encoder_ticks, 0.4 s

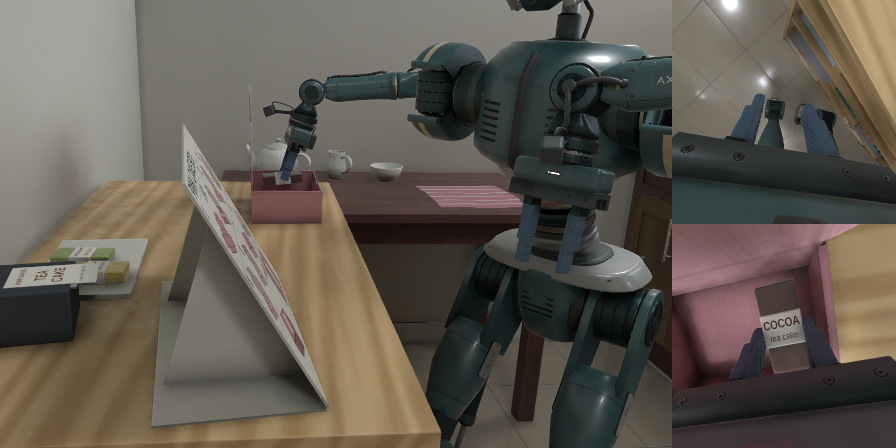R joints 91 146 -97 102 90 -66 -9, 55 -678 77, 24 -18 -95, -58 -81 1, 43. L joints 115 50 -107 138 91 -79 87, 333 158 147, 20 -1 -98, 0 -100 0, 44. Torso joints 388. Base. Camera 1057 514 405, -68 -68 -28, -72 70 3
3079,3710,949,3209,3076,1292,1946,43,3354,2613,835,3621,3085,1148,3039,44,388,0,0,2048

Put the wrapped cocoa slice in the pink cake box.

3017,3713,912,3213,3118,1394,1944,43,3361,2614,840,3620,3096,1144,3036,44,383,0,0,2048
